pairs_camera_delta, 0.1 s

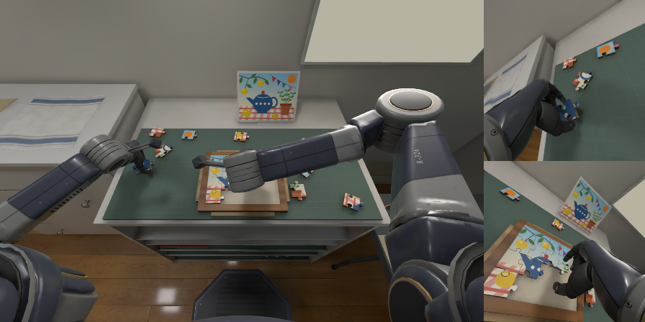R 10 40 593, 0 56 83, 18 -81 55, 32, tips 15 14 124, 15 80 125, 6 43 73, -9 41 65, -22 39 59. L -336 11 663, -1 57 82, 38 76 -52, 26, tips 15 -18 125, 15 -75 125, 6 -44 69, -10 -41 61, -21 -40 55. Base. Head 0 54. Camera 604, 0 -59 -81

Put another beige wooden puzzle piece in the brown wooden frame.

R: position x=+60 y=-6 z=-24 rotation rx=-0.6 ry=+2.4 rz=+3.2 grip=-1 thumb thumb_x=+0 thumb_y=+0 thumb_z=+0 index index_x=+0 index_y=+0 index_z=+0 middle middle_x=+0 middle_y=+0 middle_z=+1 ring ring_x=+0 ring_y=+0 ring_z=+2 little little_x=+0 little_y=+0 little_z=+0 | L: position x=+46 y=+1 z=-11 rotation rx=+0.0 ry=-5.9 rz=-7.4 grip=-15 thumb thumb_x=+0 thumb_y=-6 thumb_z=-1 index index_x=+1 index_y=+5 index_z=-1 middle middle_x=+0 middle_y=+0 middle_z=+1 ring ring_x=+0 ring_y=+0 ring_z=+0 little little_x=+0 little_y=+0 little_z=+0 | base forward=+0 left=+0 turn_left=+0.0
